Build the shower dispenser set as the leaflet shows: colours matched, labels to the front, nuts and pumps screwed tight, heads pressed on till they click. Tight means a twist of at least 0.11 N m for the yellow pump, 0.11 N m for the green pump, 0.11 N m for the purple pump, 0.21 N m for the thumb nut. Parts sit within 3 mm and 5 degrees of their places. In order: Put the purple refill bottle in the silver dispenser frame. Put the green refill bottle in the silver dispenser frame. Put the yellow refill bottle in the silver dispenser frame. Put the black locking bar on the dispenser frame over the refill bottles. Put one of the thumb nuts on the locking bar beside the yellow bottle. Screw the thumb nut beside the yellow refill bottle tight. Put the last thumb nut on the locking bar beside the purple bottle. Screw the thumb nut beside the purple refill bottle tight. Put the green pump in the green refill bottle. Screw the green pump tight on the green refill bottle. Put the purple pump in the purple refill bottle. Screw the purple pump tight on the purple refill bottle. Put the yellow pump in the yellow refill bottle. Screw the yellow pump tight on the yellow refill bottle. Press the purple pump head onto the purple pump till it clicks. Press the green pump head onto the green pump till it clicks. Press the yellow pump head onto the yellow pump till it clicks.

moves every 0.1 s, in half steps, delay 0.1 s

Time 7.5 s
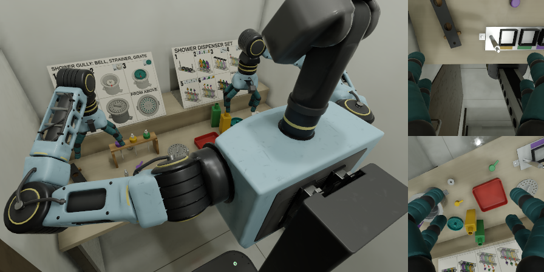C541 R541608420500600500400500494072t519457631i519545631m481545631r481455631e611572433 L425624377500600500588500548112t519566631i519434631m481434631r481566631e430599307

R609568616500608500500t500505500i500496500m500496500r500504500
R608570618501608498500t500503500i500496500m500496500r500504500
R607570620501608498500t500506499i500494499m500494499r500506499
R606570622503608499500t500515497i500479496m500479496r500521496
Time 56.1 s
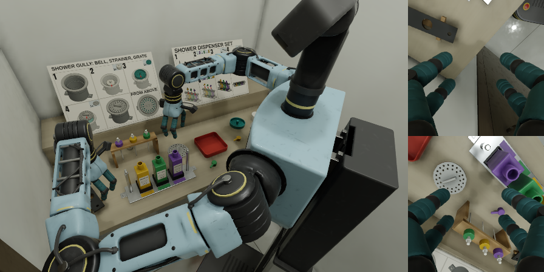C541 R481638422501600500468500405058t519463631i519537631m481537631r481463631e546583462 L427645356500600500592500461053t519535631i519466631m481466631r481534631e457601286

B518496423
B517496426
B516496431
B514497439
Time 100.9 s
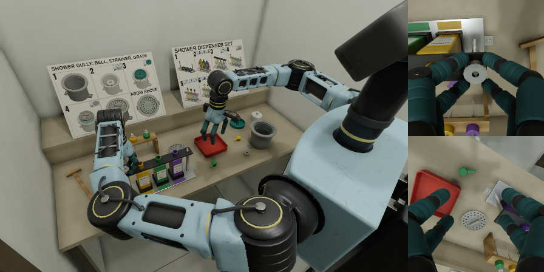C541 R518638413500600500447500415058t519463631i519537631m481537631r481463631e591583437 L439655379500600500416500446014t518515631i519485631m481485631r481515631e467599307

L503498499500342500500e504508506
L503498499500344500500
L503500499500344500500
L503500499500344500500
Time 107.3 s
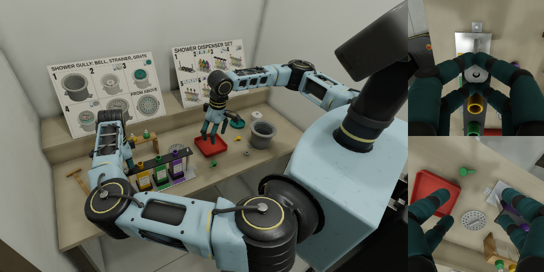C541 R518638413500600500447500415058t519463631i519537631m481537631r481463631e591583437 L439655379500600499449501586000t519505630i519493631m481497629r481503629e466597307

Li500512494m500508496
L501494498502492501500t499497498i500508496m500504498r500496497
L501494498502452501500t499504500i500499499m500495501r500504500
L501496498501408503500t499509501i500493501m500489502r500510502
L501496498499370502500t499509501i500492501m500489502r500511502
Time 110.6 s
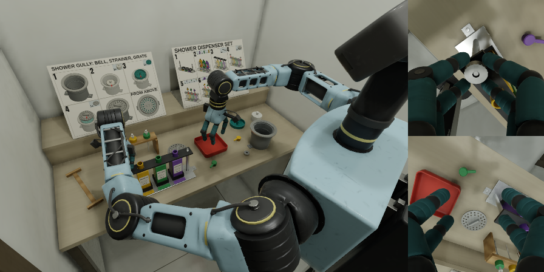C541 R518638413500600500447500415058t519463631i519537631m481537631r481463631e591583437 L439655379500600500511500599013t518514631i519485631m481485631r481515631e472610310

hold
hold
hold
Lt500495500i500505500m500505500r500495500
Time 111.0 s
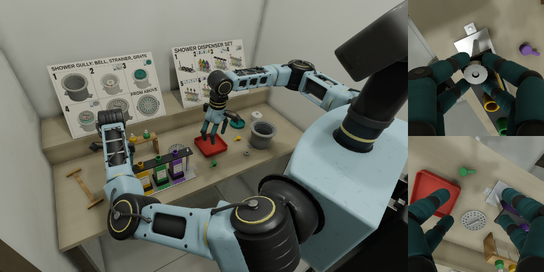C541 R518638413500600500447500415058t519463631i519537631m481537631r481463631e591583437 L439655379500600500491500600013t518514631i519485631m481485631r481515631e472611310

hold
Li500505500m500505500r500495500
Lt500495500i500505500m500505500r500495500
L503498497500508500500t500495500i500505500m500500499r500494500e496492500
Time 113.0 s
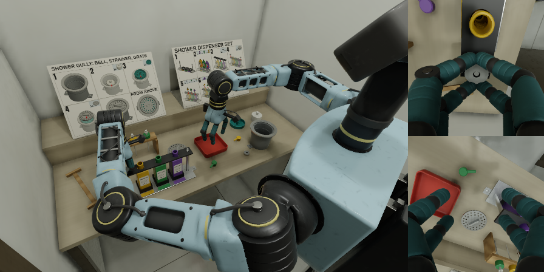C541 R518638413500600500447500415058t519463631i519537631m481537631r481463631e591583437 L439655379500600500548500412000t519506630i519493630m481494630r481507631e468603307

L503496497500656500500
L503496497500656500500
L501496496498656499500
L501496496498656499500
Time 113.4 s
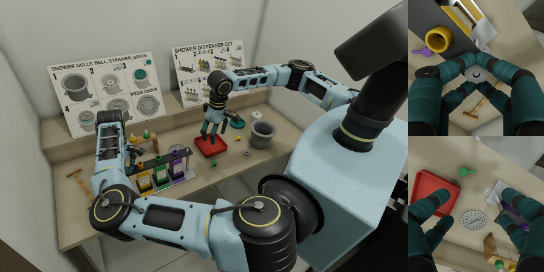C541 R518638413500600500447500415058t519463631i519537631m481537631r481463631e591583437 L439655379500600500467500406000t519506630i519493630m481494630r481507631e467601307

L501496498500656500500e497484507
L501496498500658500500t499494497
L501496496500658500500
L501498496500656500500
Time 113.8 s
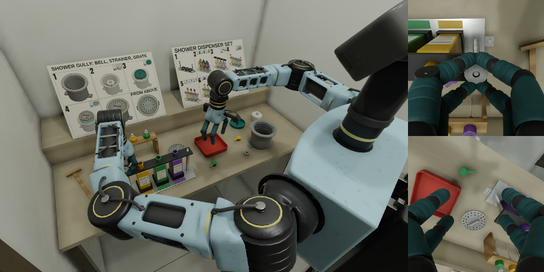C541 R518638413500600500447500415058t519463631i519537631m481537631r481463631e591583437 L439655379501600500408500461000t519506630i519493631m481494630r481507631e467599307

L501496498500656500500
L501496498500656500500
L501496498500656500500e499488504
L501496498502650501500
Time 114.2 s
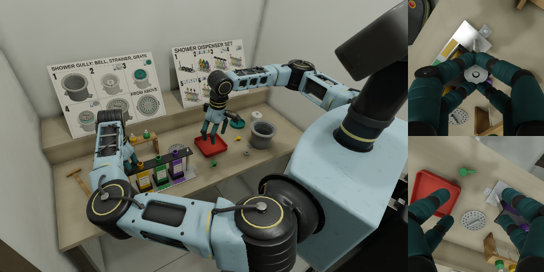C541 R518638413500600500447500415058t519463631i519537631m481537631r481463631e591583437 L439655379500600499409501542000t519506630i519493631m481494630r481507631e466598307

L501496498502610501500
L501496498502566501500
hold
hold
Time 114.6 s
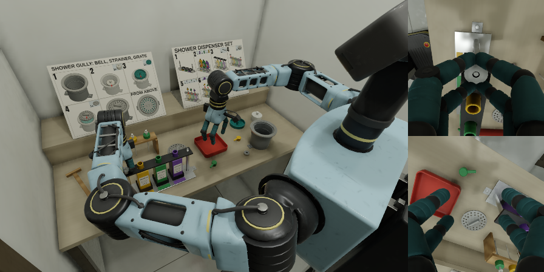C541 R518638413500600500447500415058t519463631i519537631m481537631r481463631e591583437 L439655379500600500446500584000t519506630i519493631m481494630r481507631e466597307

hold
hold
hold
L501494498499492502500t500498498i500507496m500506497r500493496
L501494498499454502500t500504500i500499499m500498500r500501499
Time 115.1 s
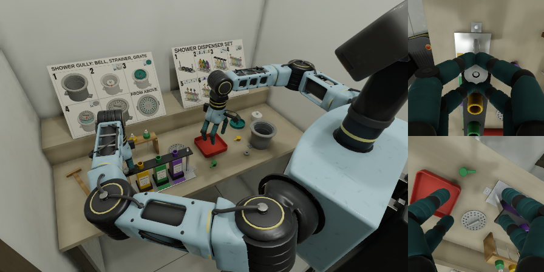C541 R518638413500600500447500415058t519463631i519537631m481537631r481463631e591583437 L439655379500600500449500586000t519506630i519493631m481494630r481507631e466597307

L501496498500410500500t500508501i500493500m500492501r500507500
L501496498500374500500t499508502i500492501m500492501r500508501
L503498499500356500500t499506501i500492501m500493500r500508501e503504508
L503500499500350500500m500496500r500506501
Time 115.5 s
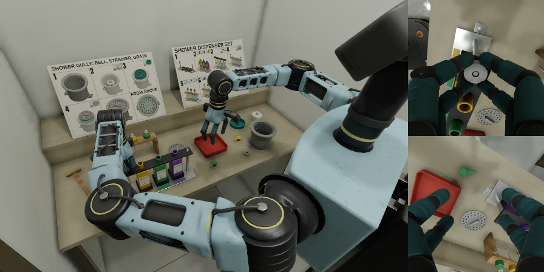C541 R518638413500600500447500415058t519463631i519537631m481537631r481463631e591583437 L439655379500600500422500563007t519512631i519489630m481487631r481511631e466598307

L503500499500348500500t500501500i500499500m500499500r500502500
L503498499500346500500m500501500r500499500
L504498500500346500500
L503500497500346500500
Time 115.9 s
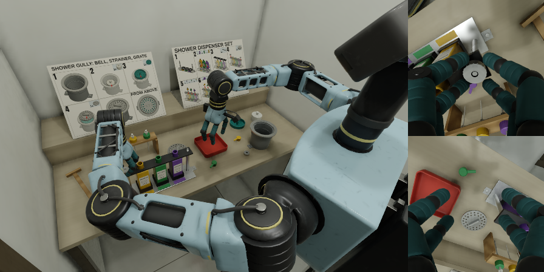C541 R518638413500600500447500415058t519463631i519537631m481537631r481463631e591583437 L438655379500600500401500488014t518515631i519485631m481484631r481516631e466599307

L503500499500354500500e504506506
L503500497500392500500
hold
L503498499
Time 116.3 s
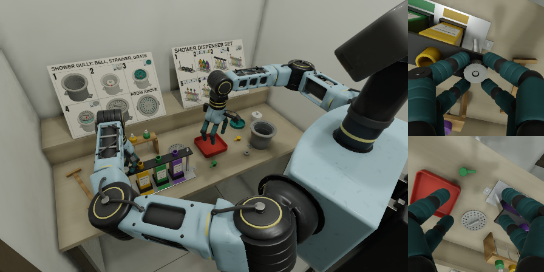C541 R518638413500600500447500415058t519463631i519537631m481537631r481463631e591583437 L439655379500600500432500427014t518515631i519485631m481485631r481515631e467600307

hold
hold
hold
Lt500495500i500505500m500505500r500495500
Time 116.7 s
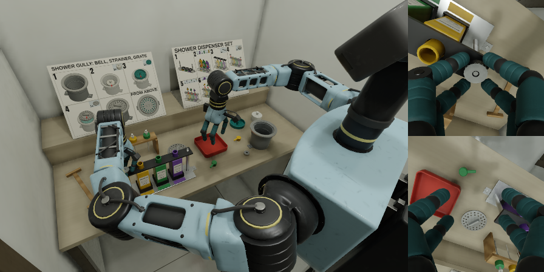C541 R518638413500600500447500415058t519463631i519537631m481537631r481463631e591583437 L439655379501600500447500415014t518515631i519485631m481485631r481514631e467600307

hold
Lt500495500m500505500r500495500
Lt500495500i500505500m500505500r500495500
L503498499500508500500t500495500i500505500m500505500r500495500
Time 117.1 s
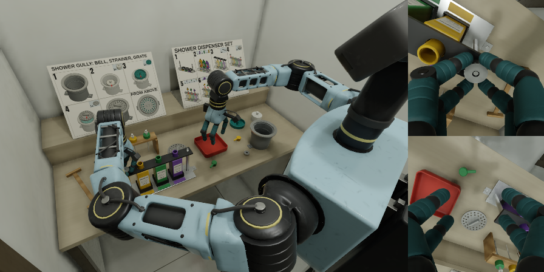C541 R518638413500600500447500415058t519463631i519537631m481537631r481463631e591583437 L439655379501600500447500415005t518510631i519489631m481490631r481510631e467600307

L503498499500548500500t500495500i500501500m500505500r500497500
L503498499500596500500t500498499i500503499m500503499r500496499
L503498499500636500500t500496497i500508496m500507496r500492496
L503498499500656500500t500491496i500516494m500513494r500485493
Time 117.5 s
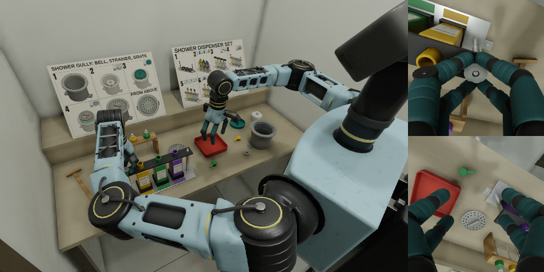C541 R518638413500600500447500415058t519463631i519537631m481537631r481463631e591583437 L439655379501600500431500427001t519507632i519490632m481493631r481508632e467600307

L503498497500664500500t500491496i500515493m500513494r500485493
L503498497500662500500e497486501
L503498497500638500500
L501498496500610500500
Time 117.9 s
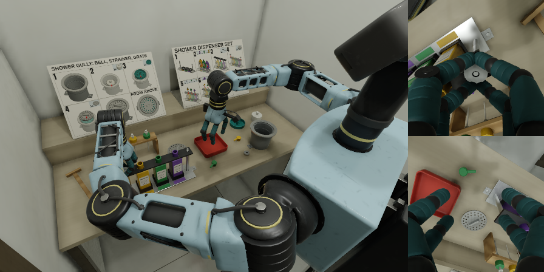C541 R518638413500600500447500415058t519463631i519537631m481537631r481463631e591583437 L439655379500600499401500512000t519504630i519493631m481495630r481507631e466599307

L501498496500586500500
L501496498500574500500
L501496498500570500500
L501498498500568500500
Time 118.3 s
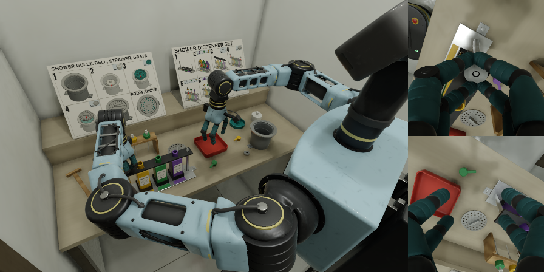C541 R518638413500600500447500415058t519463631i519537631m481537631r481463631e591583437 L439655379500600499415500553000t520504630i519492631m481496630r481507631e466597307

L501498496502568501500
L501498496502564501500
L501498496500546500500i500513494
L501498496500528500500
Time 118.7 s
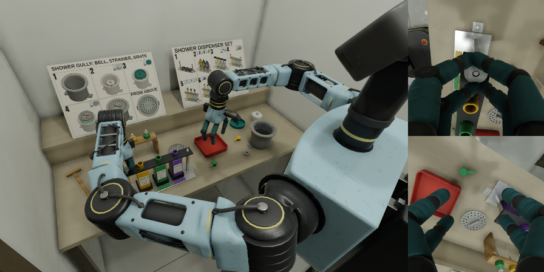C541 R519638413500600500447500415058t519463631i519537631m481537631r481463631e591583437 L439655379500600500442500582000t520500628i519492631m481500628r481508632e466597307

hold
Lr500483492
hold
hold
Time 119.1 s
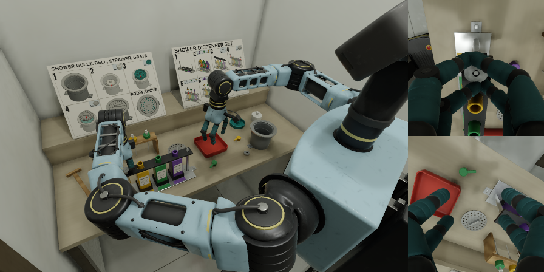C541 R519638413500600500447500415058t519463631i519537631m481537631r481463631e591583437 L439655379500600500449500586000t521499627i519491632m481501628r481510633e466597307

L499498497t498499500m500505497r500482492
L500496496500498500500t498505502i500508496m500498500r500489495
L500498496500482500500t498516503i500495498m500485502r500503497
L500498496500464500500t498524503i500486499m500476503r500513498
L498498495500452500500t498527504i500484500m500474504r500513499
L497500492500444500500t499523503i500486501m500473504
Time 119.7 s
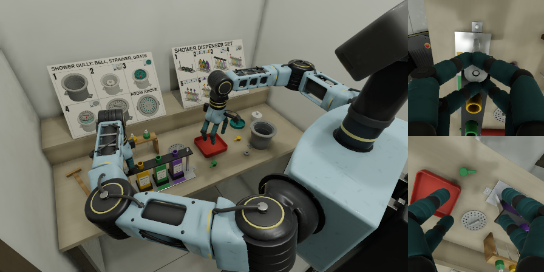C541 R518638413500600500447500415058t519463631i519537631m481537631r481463631e591583437 L439655379500600500443500582004t520507629i519488630m481496627r481514631e466597307

L497500492502442501500t499507501i500494500m500487501r500505500
L497498490502440501500t499500500m500497500e497496497
L498498488500440500500m500502500e499496493
L500498485500440500500m500503500
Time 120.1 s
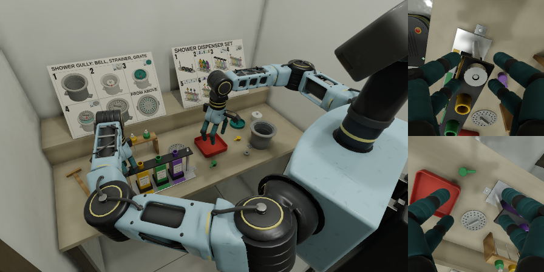C541 R518638413500600500447500415058t519463631i519537631m481537631r481463631e591583437 L438655378500600500422500562035t519526631i519475631m481473631r481524631e466598306

L501498481500440500500t500499500
L501498477500442500500
L501498481500458500500
hold
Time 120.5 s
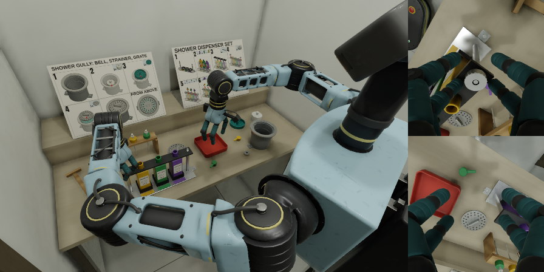C541 R518638413500600500447500415058t519463631i519537631m481537631r481463631e591583437 L437655376500600500406500534033t518524631i519476631m481475631r481524631e465597303

hold
hold
hold
hold
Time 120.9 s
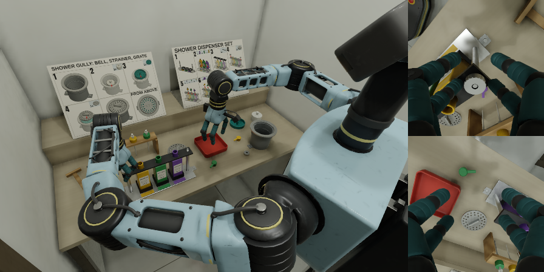C541 R518638413500600500447500415058t519463631i519537631m481537631r481463631e591583437 L437655374500600500403500524033t518524631i519476631m481476631r481524631e465598302

L504500500t500488500i500511500m500512500r500488500
L506500500
Lt500489500i500511500m500512500r500489500
Lt500499498i500503498m500507497r500494497
Lt500492494i500515492m500522489r500478489
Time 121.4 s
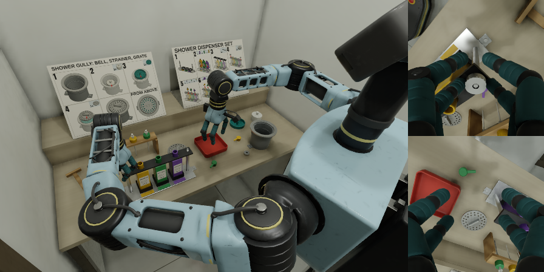C541 R518638413500600500447500415058t519463631i519537631m481537631r481463631e591583437 L438655374500600500403500524012t518513631i519485631m481480633r481520633e465598302

Lt500483489i500527482m500535478r500464478
Lt500477485i500534475m500543469r500456469
L504498500500502500500t500482489i500526480m500544469r500456468
L501498503500518500500i500525482
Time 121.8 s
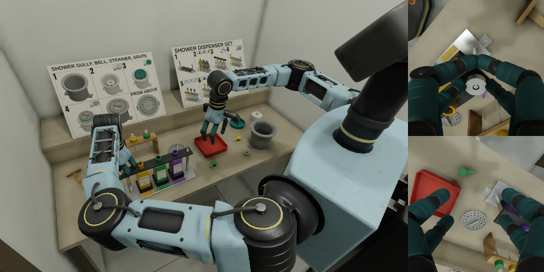C541 R518638413500600500447500415058t519463631i519537631m481537631r481463631e591583437 L438655374500600500403500524000t518506626i519496624m481482631r481519631e465598302

L499498504500536500500m500543469r500456468
L496498505500552500500
L496498505500558500500
L496498505500562500500
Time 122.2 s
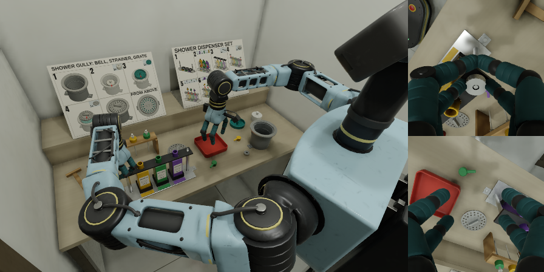C541 R518638413500600500447500415058t519463631i519537631m481537631r481463631e591583437 L437655375500600500407500537000t518506626i519497624m481482631r481518631e465598303

L494498504500562500500
L494498504500564500500
L496498505502560501500
L499498504502546501500
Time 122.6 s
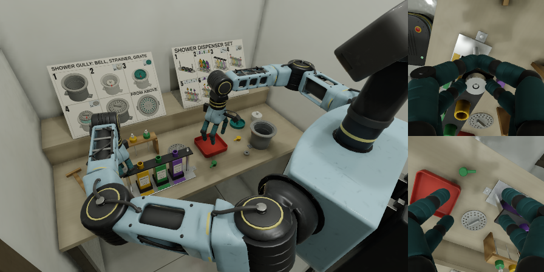C541 R518638413500600500447500415058t519463631i519537631m481537631r481463631e591583437 L436655376500600500424501565000t518506626i519497625m481482631r481518631e465597304

hold
hold
L503498499500496500500
hold
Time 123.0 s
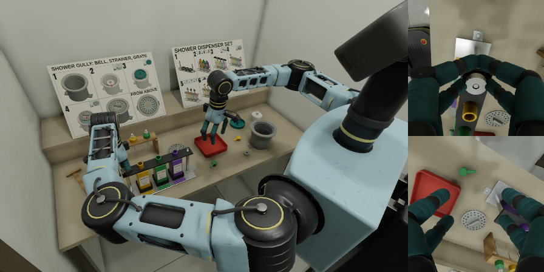C541 R518638413500600500447500415058t519463631i519537631m481537631r481463631e591583437 L435655376500600500437500577000t518506626i519497625m481482631r481518631e465597305

hold
hold
L503498499
hold
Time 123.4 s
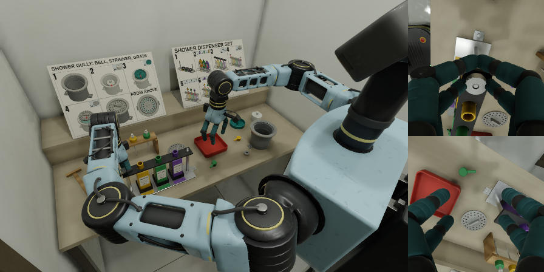C541 R518638413500600500447500415058t519463631i519537631m481537631r481463631e591583437 L435655376500600500434500575000t518506626i519497625m481482631r481518631e465597305

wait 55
R513508505500508500500t500506500i500494500m500494500r500506500 Lt500484490i500524482m500543470r500457469
R527518513502518501500t500512500i500488500m500488500r500512500 L503496499t500491495i500516490m500534480r500465480
R549538528502536501500t500512500i500488500m500488500r500512500 Lt500506502i500496502m500513494r500486494
R572556541502554501500t500512500i500488500m500488500r500512500 L503494499t500516505i500481506m500496500r500504500
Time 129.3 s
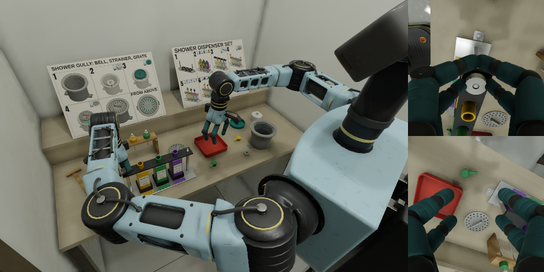C541 R520639414500600500443500418044t519471631i519530631m481530631r481470631e592584438 L435655376500600500434500575000t518507626i519496625m481482631r481518631e465597305

R594574555500570500500t500511500i500488500m500488500r500512500 L505482498499500502500t500516505i500480506m500494500r500506500
R608584564500582500500t500503499i500495499m500495499r500505499 L512468492499496502500i500483505m500494500r500506500
R617590568500588500500t500509497i500486496m500485496r500514496 L527454474499482502500
R619594569500590500500t500502499i500497499m500497499r500503499 L548450455500468500500m500499500r500502500
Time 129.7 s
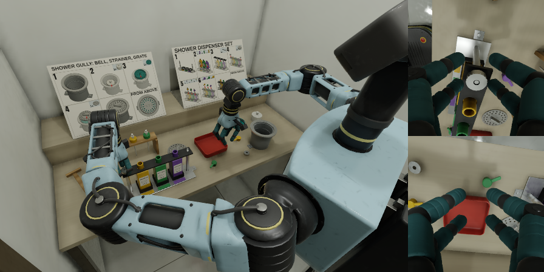C541 R534651422500600500417500444022t519481631i519519631m481519631r481481631e606588440 L436652376500600500433500575028t518523631i519478631m481476631r481524631e465596304

R619594569500592500500t500509498i500488496m500487496r500512496e613516493 L568464432500450500500r500500501
R618594566500590500500t500499502i500502502m500502502r500498502 L582482419501440498500r500499500
R609592561500584500500t500503500i500495499m500494499r500505499 L575498424501446498500
R597586554501572498500t500497501i500505502m500504502r500495502 L560508442499458497500
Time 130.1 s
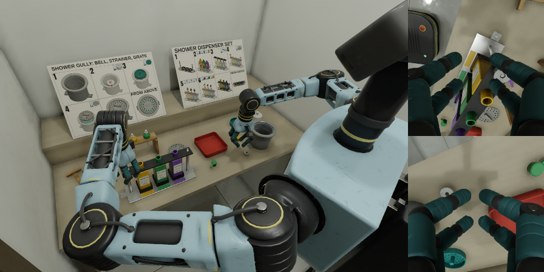C541 R552665433500600500401500489010t519486630i519512629m481511629r481488629e624591440 L445647366499600501417499556031t518523631i519476631m481475631r481524631e463596293

R572570541500554500500t500498501i500504502m500504502r500496502 L536508465499474497500
R547554527500536500500m500505502 L518506481
R526532517
hold
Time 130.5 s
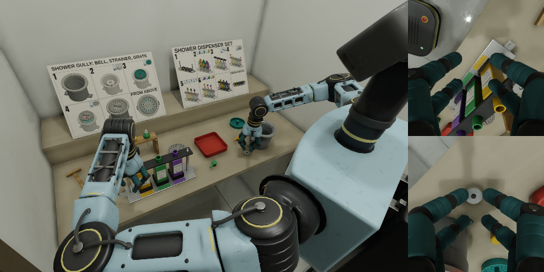C541 R562676439500600500401500516015t519484631i519515631m481514631r481485631e634593437 L451648361499600501410499544031t518523631i519476631m481475631r481524631e463597284

hold
hold
hold
hold
hold
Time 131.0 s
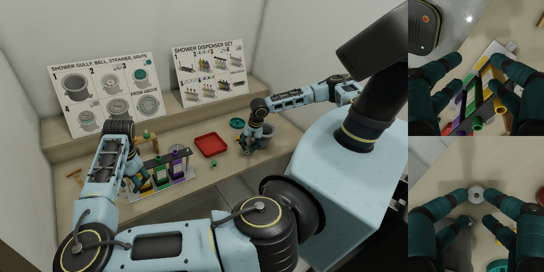C541 R564678440500600500402500520016t519484631i519516631m481515631r481484631e635593437 L451648360500600500410500543031t518523631i519476631m481475631r481524631e463597284

hold
R499498497
L500500500
R500500496
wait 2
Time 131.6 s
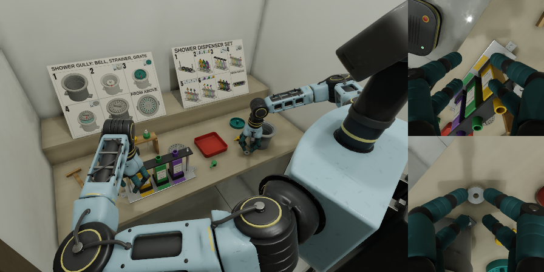C541 R564678439500600500402500520016t519484631i519516631m481515631r481484631e635593437 L451649360500600500410500543031t518523631i519476631m481475631r481524631e463597284

R501498498
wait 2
R501508498
R501518498
R501536498501500498500
R501546498
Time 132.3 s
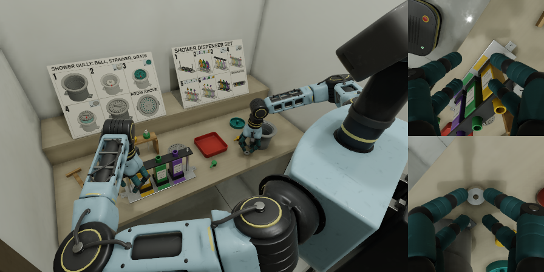C541 R563679439500600500402500520016t519484631i519516631m481515631r481484631e634594437 L451649360500600500410500543031t518523631i519476631m481475631r481524631e463597284

R502546501
R503538499
R501524498
hold
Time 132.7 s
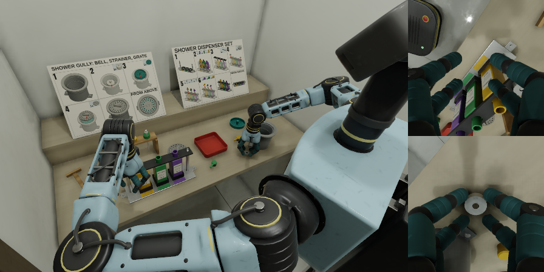C541 R563685439501600500402501520016t519484631i519516631m481515631r481484631e632597437 L451649360500600500410500543031t518523631i519476631m481475631r481524631e463597284

hold
hold
hold
Rt500505500i500495500m500495500r500505500
hold
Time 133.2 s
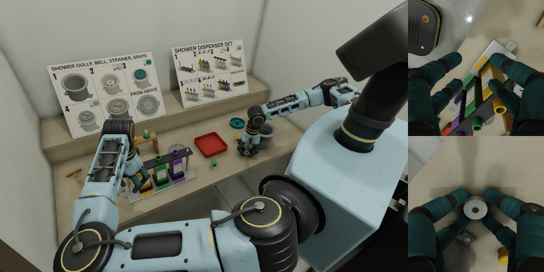C541 R563687439501600500402501520016t519484631i519516631m481515631r481484631e631597437 L451649360500600500410500543031t518523631i519476631m481475631r481524631e463597284

Rt500505500i500495500m500494500r500505500
Rt500506500i500495500m500494500r500505500
Rt500505500i500495500m500495500r500505500
Rt500506500i500495500m500494500r500505500
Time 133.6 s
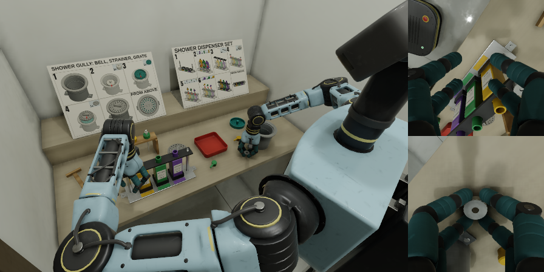C541 R563687439501600500402501520005t519490631i519511631m481510631r481489631e631597437 L451649360500600500410500543031t518523631i519476631m481475631r481524631e463597284

R501498498i500497500r500501500
R497488497501496503500t500504498i500495497m500494497r500505497
R490474494501488503500t500506496i500490495m500490494r500510495
R469454486499468502500t500508495i500487493m500487492r500514493
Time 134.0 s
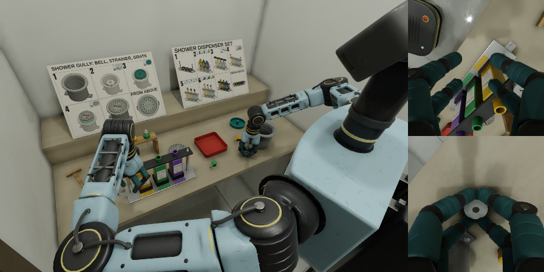C541 R563687439500600500402500520000t519493632i519509632m481507632r481491632e632597437 L451649360500600500410500543031t518523631i519476631m481475631r481524631e463597284

R448436475500442500500t500509496i500486494m500487494r500514494
R417426460500412500500e433484516
R391422450500386500500
R374422443500370500500m500488494
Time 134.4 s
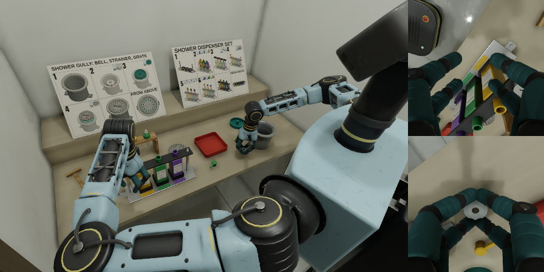C541 R556679436499600500400499495000t519495630i519507631m481505630r481493630e628596438 L451649360500600500410500543031t518523631i519476631m481475631r481524631e463597284

R367422439500360500500
R366422436500356500500
R366422436500356500500e363476487
R366422436500356500500e365472476
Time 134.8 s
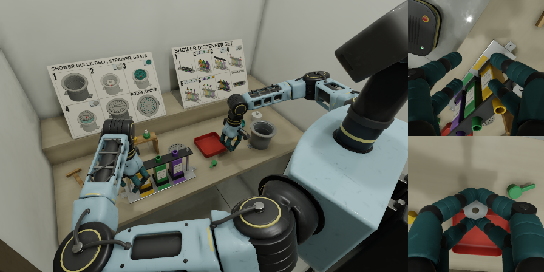C541 R536667428500600500428500431000t519495630i519507631m481505631r481493631e610594440 L451649360500600500410500543031t518523631i519476631m481475631r481524631e463597284

R366424436499356502500e363468465
R364426435499356502500
R366432436501356503500
R377448442501368503500
